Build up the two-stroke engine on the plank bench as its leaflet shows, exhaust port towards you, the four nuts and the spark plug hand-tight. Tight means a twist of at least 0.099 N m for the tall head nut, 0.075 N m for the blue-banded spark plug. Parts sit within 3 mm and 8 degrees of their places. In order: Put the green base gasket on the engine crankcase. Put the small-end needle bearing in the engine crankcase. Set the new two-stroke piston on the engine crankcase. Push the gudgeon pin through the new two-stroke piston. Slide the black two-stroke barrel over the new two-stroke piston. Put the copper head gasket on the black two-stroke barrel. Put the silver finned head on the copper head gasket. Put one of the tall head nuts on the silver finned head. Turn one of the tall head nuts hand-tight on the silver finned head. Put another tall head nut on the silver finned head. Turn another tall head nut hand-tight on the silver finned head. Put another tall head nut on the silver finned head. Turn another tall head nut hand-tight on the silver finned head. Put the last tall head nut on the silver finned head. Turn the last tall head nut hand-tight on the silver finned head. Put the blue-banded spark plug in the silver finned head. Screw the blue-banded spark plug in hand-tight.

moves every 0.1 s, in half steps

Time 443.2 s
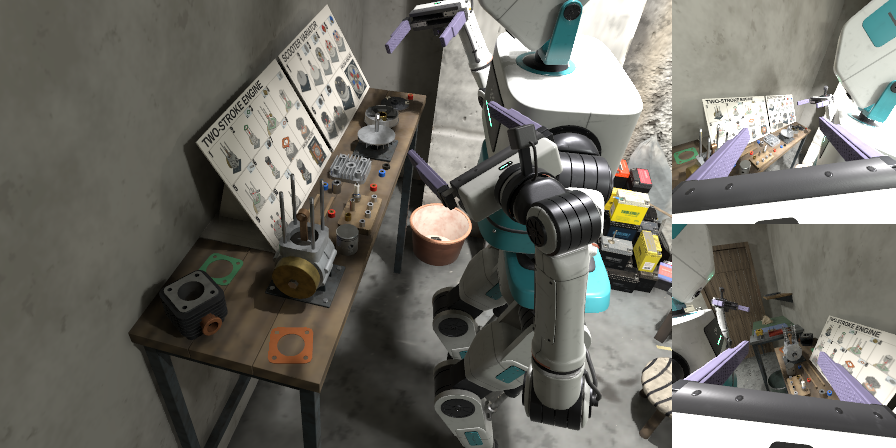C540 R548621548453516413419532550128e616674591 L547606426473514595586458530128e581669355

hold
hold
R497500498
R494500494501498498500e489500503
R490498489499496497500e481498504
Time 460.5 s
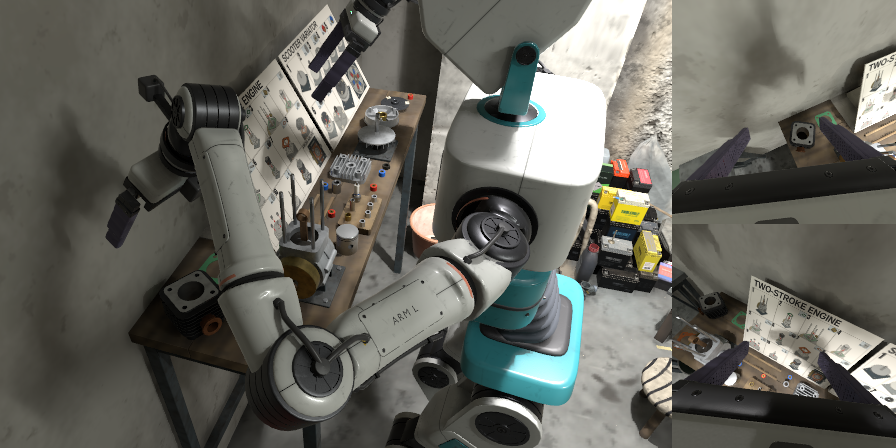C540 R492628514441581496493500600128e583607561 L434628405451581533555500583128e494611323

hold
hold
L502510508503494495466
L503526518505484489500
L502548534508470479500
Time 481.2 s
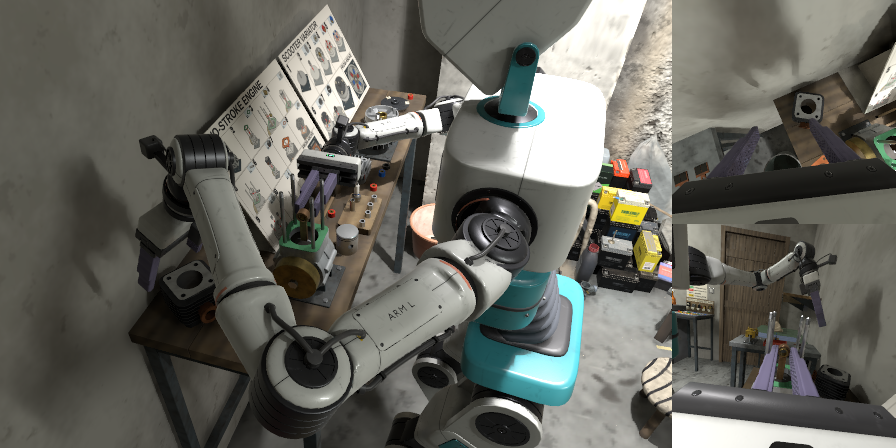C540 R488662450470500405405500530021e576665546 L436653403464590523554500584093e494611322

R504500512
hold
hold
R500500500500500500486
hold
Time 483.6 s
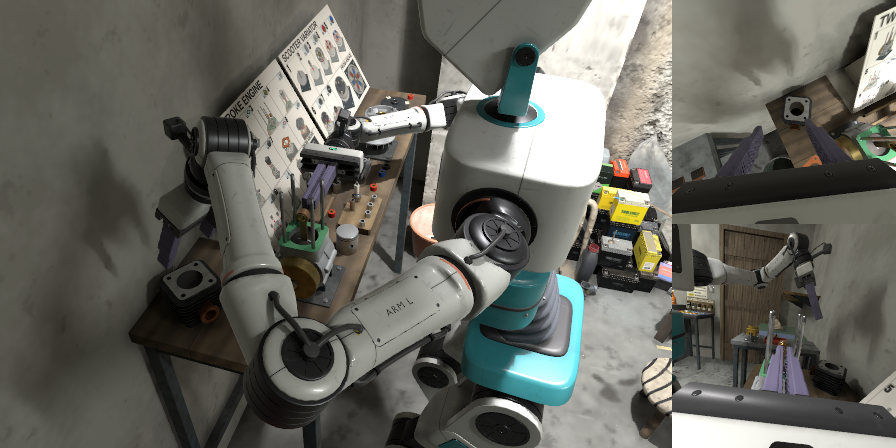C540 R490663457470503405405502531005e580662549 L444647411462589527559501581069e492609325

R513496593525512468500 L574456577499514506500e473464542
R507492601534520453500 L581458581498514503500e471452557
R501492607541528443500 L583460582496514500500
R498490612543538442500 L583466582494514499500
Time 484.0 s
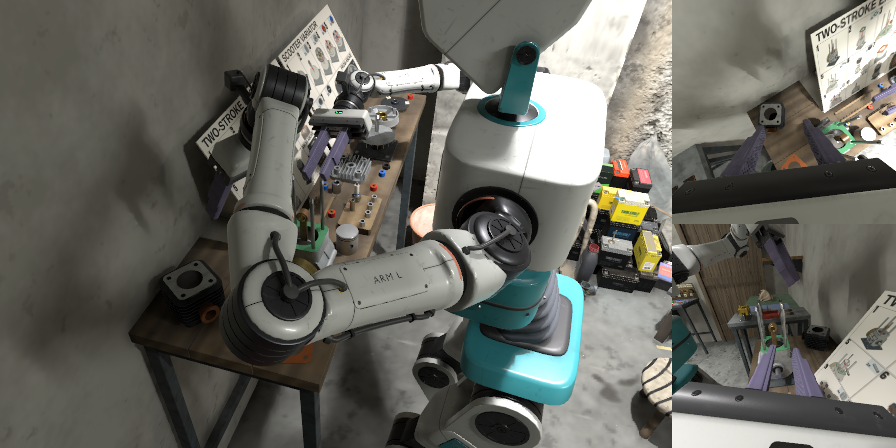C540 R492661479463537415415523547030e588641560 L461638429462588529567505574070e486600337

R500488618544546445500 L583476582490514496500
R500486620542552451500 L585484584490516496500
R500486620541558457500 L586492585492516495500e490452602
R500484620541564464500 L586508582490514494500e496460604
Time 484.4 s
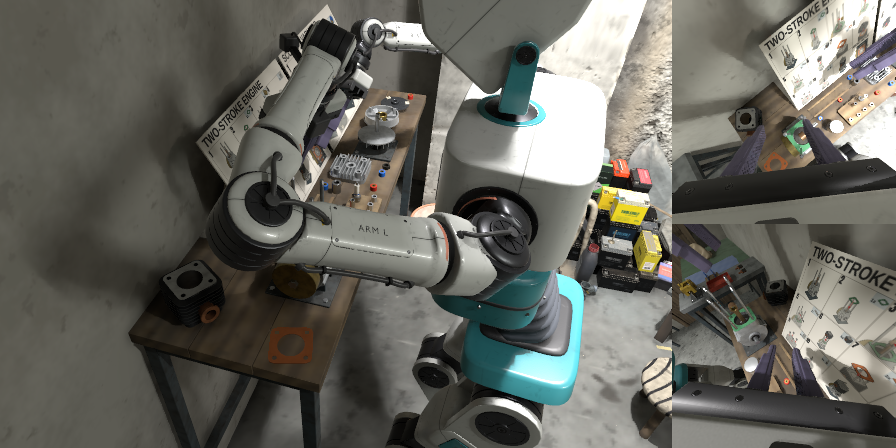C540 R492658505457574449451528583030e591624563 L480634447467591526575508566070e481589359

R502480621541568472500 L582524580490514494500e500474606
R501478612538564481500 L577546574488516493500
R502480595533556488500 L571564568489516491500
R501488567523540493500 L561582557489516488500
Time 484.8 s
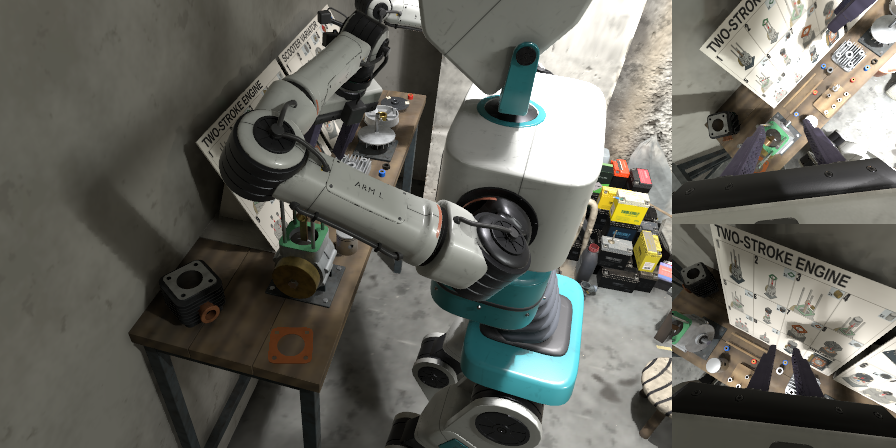C540 R493653530456590494499507600030e588616563 L498643463475595520582510556070e481586383

R499494539514524497500e488484497 L551596543487516487500
R499498516508510498500 L539606532485516486500
R501500503503502499500 L529612521485514483500
L523614512484514480500
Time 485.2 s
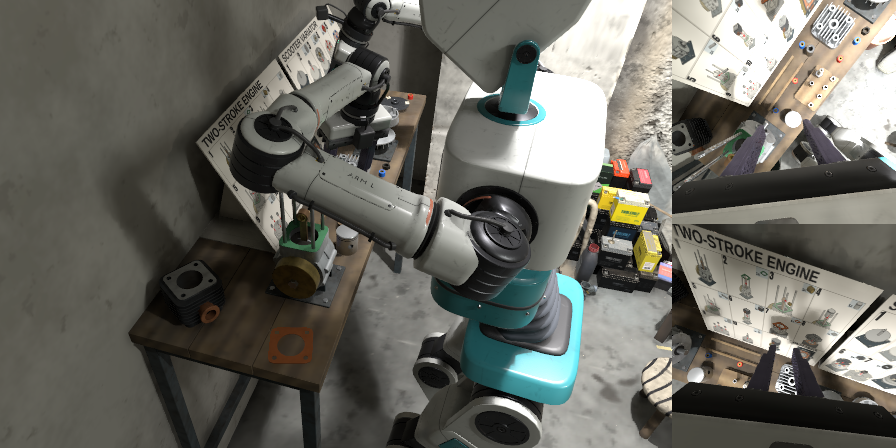C540 R493652536457590505511500599030e587614562 L507666471487599510589507546070e480597398

L516608505484514480500
L511588502488510485500
L504566500492506490500
L503542499496502495500
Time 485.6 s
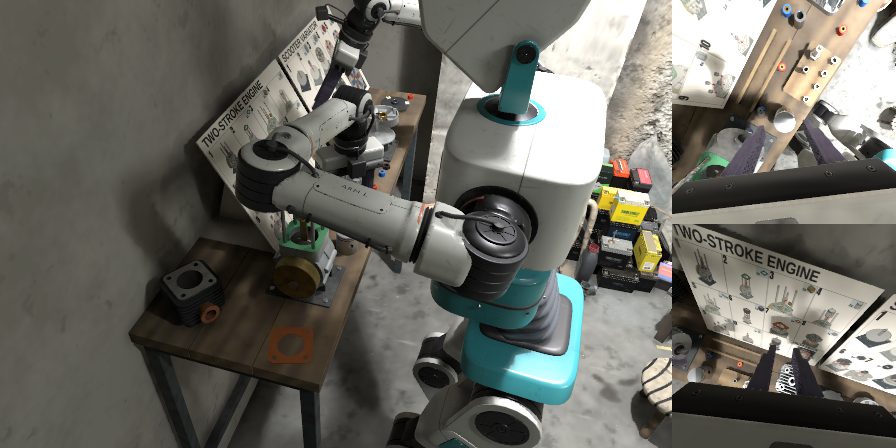C540 R493652536457590505510500599030e587614562 L509686472499600500592500538070e479610403

L500522500
hold
hold
L500500500
hold
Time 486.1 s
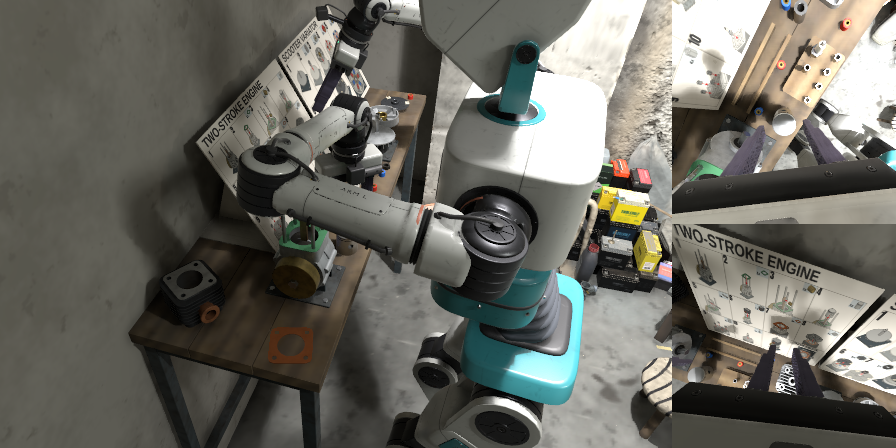C540 R493652535457590505510500599030e587614562 L510689472500600500592500538070e479612404

hold
L500510500500506500500
L501520498500512500500
L501534498500514500500
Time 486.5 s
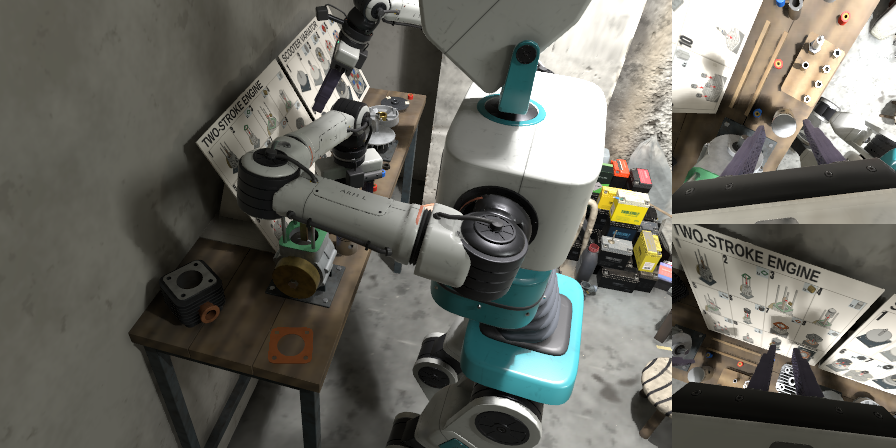C540 R493652535457590504510500599030e587614562 L510692471500600500595500533070e479613404

L500542500500512500500
L500536500500508500500
L499524502
L500512500
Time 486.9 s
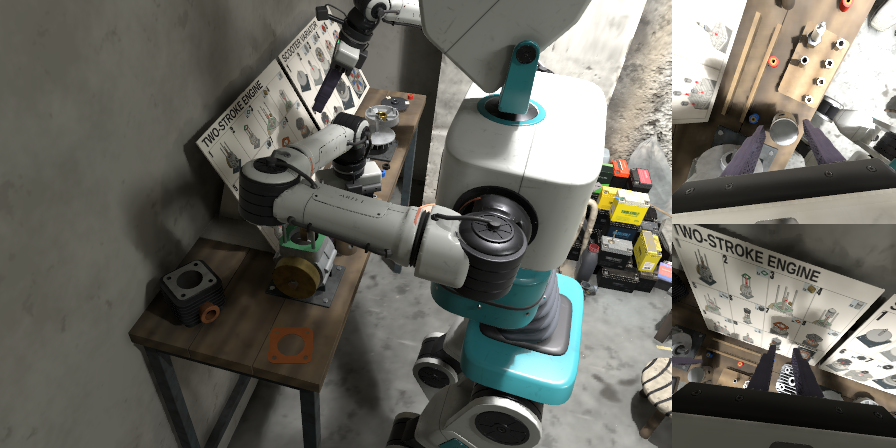C540 R493652535457590505510500599030e587614562 L510699471500600500596500528070e479617404

hold
hold
L500498500500500500460
L500498500500500500460
L500500500500500500460
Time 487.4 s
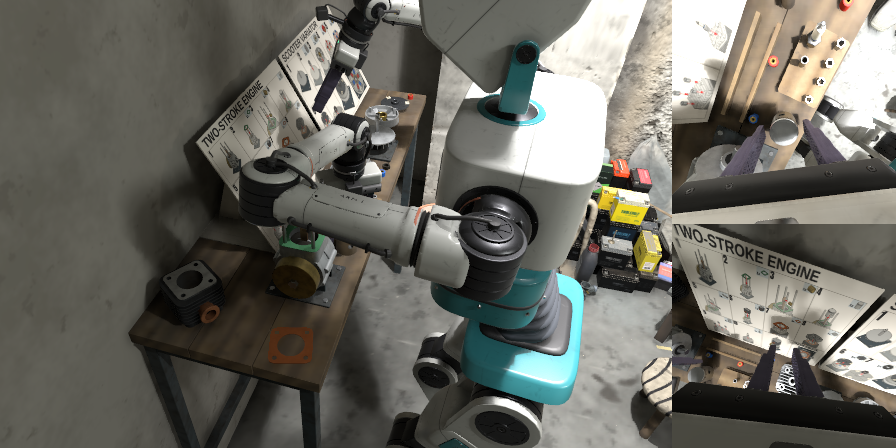C540 R493652535457590505510500599030e587614562 L510699471500600500596500528068e479617404

hold
L500500500500500500460
L500500500500500500490
L498500499500500500490
L498500499500500500490
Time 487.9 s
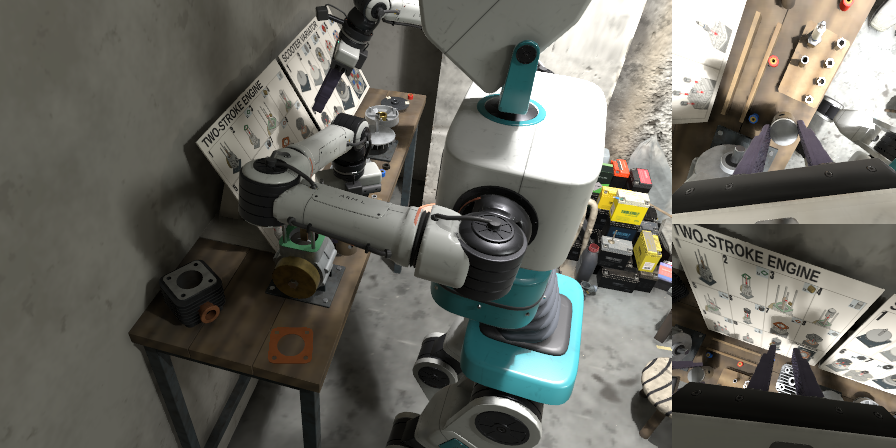C540 R493652535457590505510500599030e587614562 L509699471500600500596500528049e479617404

L500500500
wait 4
L500492500
L500480500
L498456496
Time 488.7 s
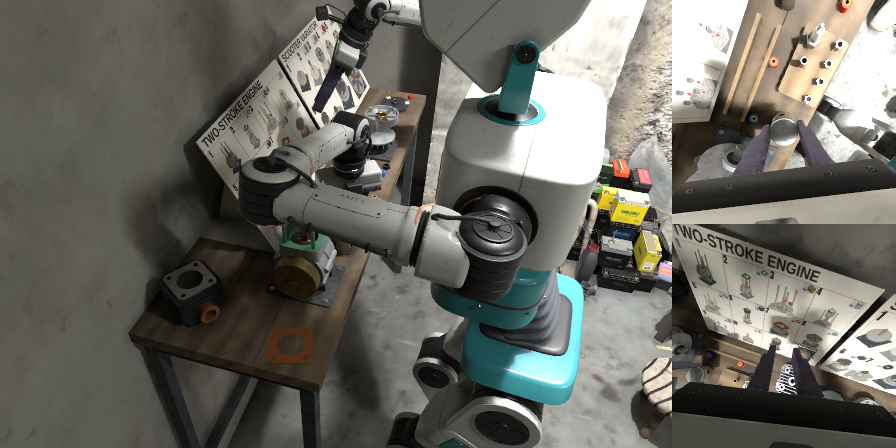C540 R493652536457590504510500599030e587614562 L509697471500600500596500528049e479616404

L494434494
L491414492502500501500
L490400489507502504500
L483396489516508512500
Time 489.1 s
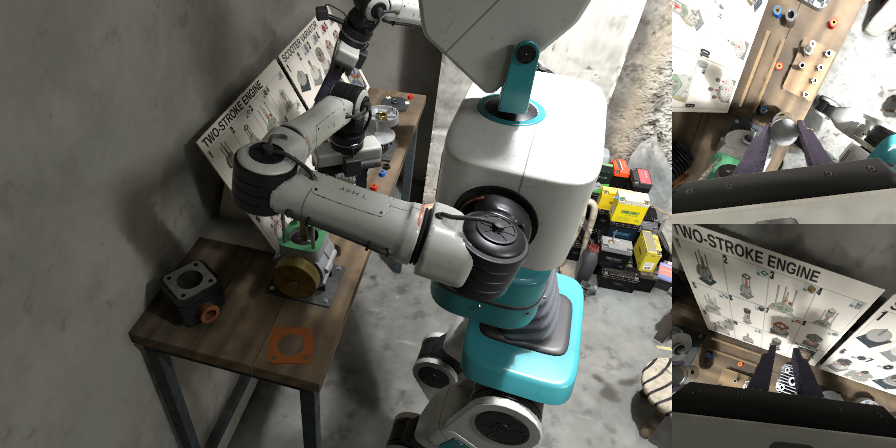C540 R493652536457590504510500599030e587614562 L508679470498600503596501527049e478607399

L480396490524512518500
L476396490530518524500e501442427
L475394487531526526500
L474396481520530524500
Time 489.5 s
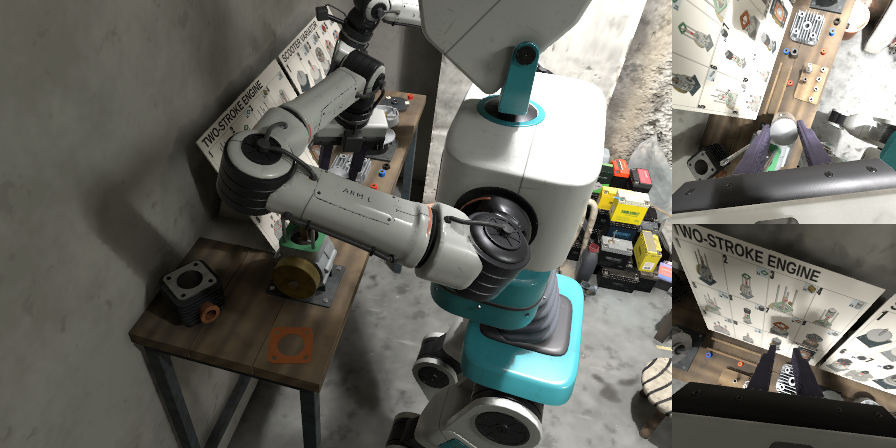C540 R493653535457590504510500599030e587615562 L503656467483595526598513515049e478595383

L469400474508532517500
R499500502 L463412461495532508500
L458430446481532500500
L458460439468530492500
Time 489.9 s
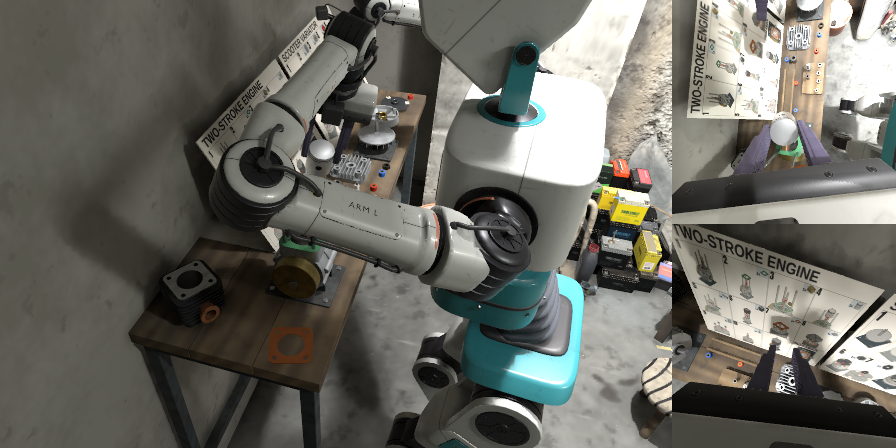C540 R493652536457590504510500599030e587614562 L495636458484594529597520490049e479590371

L460490440458526483500
L468524449461520483500
L478548463469512485500e496508514
L490558478480506490500e500500504
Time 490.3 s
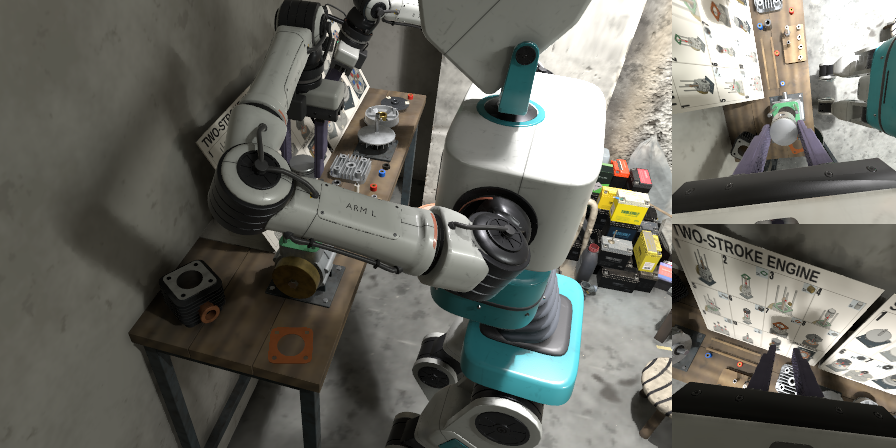C540 R493652536457590505510500599030e587614562 L488640447498600504596503471049e478592373

L496552491e498506499
L499538497498500499500
L500522500
L500510500
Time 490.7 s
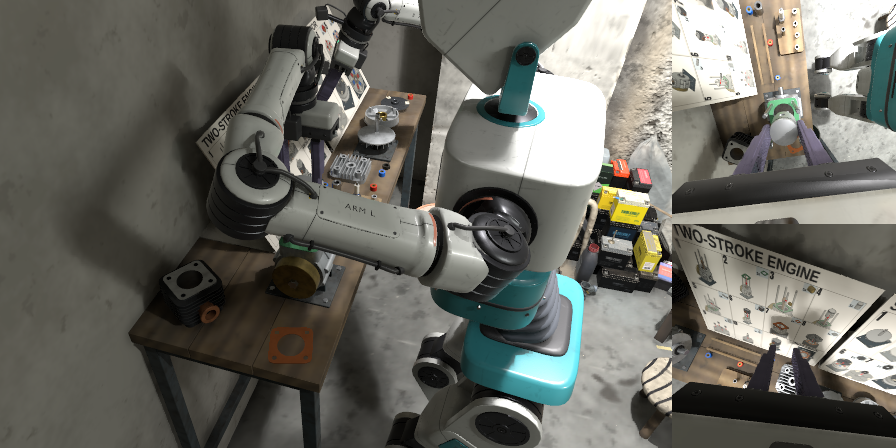C540 R493652536457590504510500599030e587614562 L487648446500600500595500470049e478594373

hold
hold
hold
L499504502
L499512502499502502500
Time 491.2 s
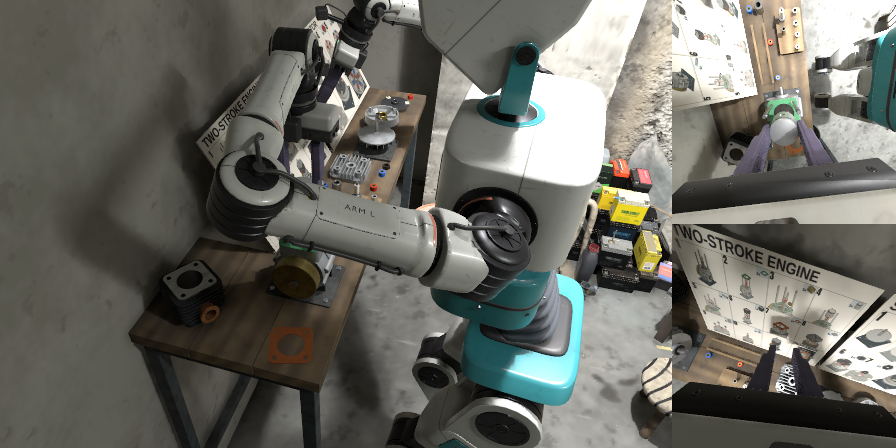C540 R493652536457590505510500599030e587614562 L487649446500600500595500470049e477594373

L500520500
L502524501
L500526500
L500524500
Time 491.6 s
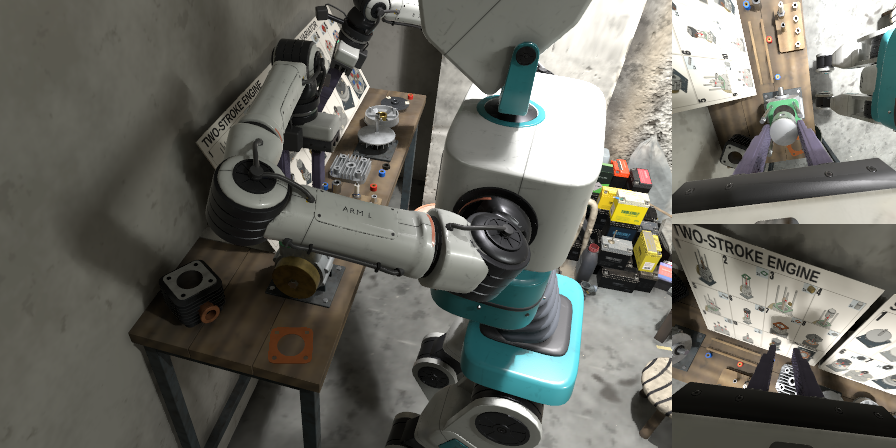C540 R493652536457590504510500599030e587614562 L487654446499600500595500469049e477597373

L500518500
L500512500
L500506500
hold
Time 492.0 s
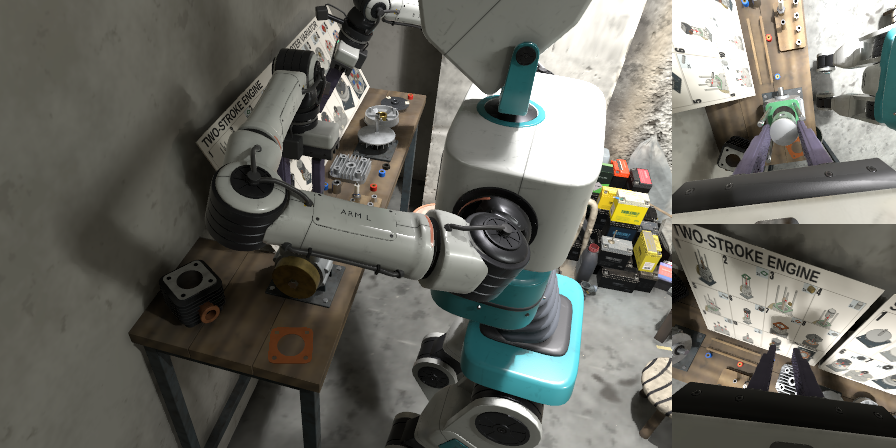C540 R493652536457590504510500599030e587614562 L487657446500600500595500469049e476598373

L500500500
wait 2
L500502500
L500506500
L500512500
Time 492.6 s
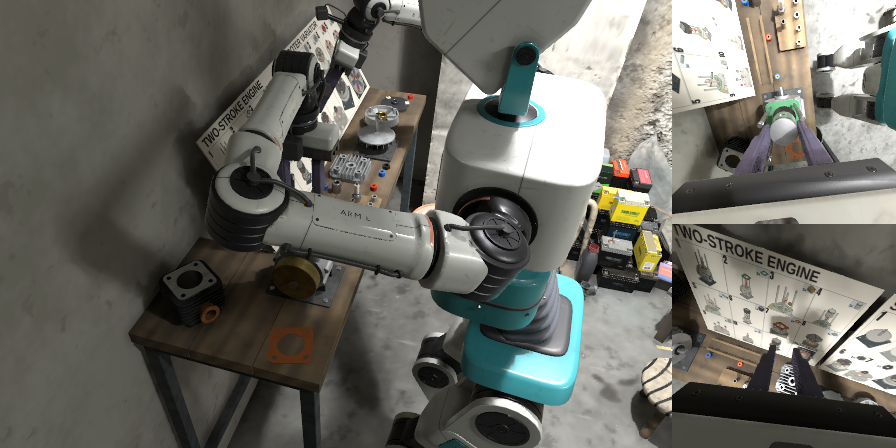C540 R493652536457590504510500599030e587614562 L487658446500600500595500469049e476598373

L500516500
L500514500
L500508500
hold
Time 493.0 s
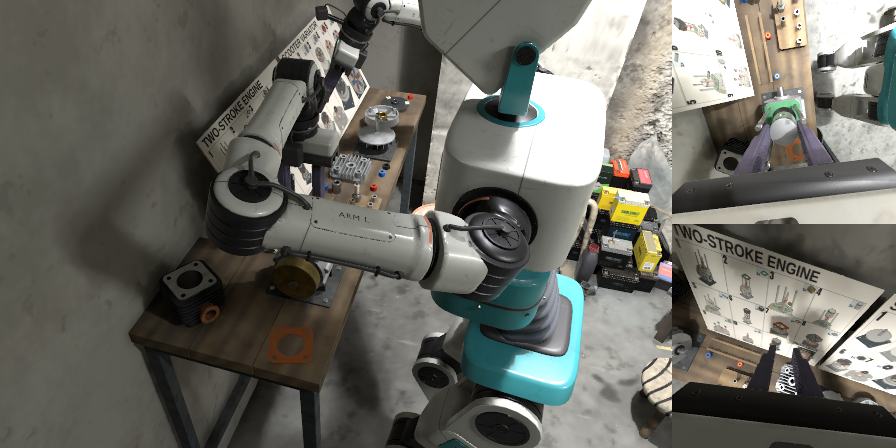C540 R493652536457590504510500599030e587614562 L487661446500600500595500469049e476600373

hold
L500500500
hold
R501502498500500500495
R505506492504496500500
R509514482511492502500
R517530466517484499500
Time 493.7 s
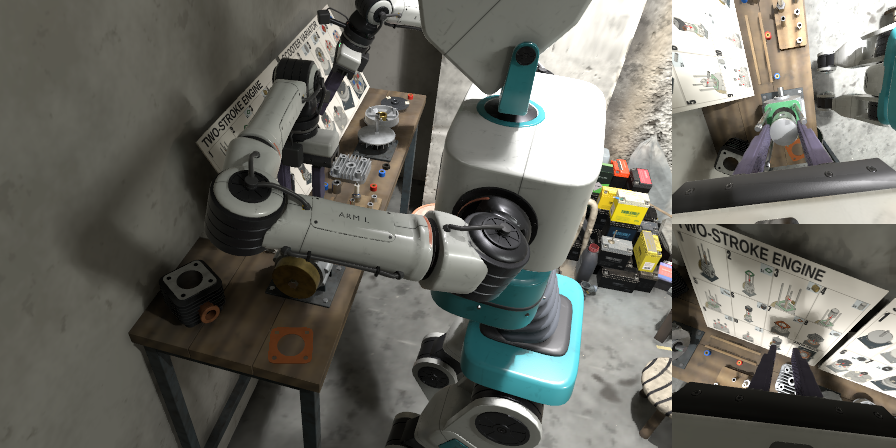C540 R494654534456590507507496600025e587615562 L487661446500600500595500469049e476600372

R526544450520476494500
R536556435522468488500
R543564423519460477500e458500492
R548568416512458465500e439500488
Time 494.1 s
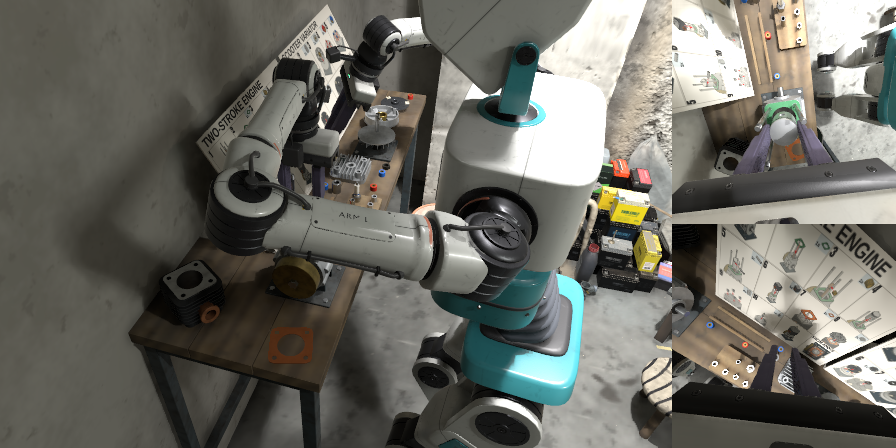C540 R501666520463592511482481597025e581616561 L487661446500600500595500469049e476600372

R548568419505458458500e432504484
R547566428496462457500
R540560440492470460500
R528548459491478469500
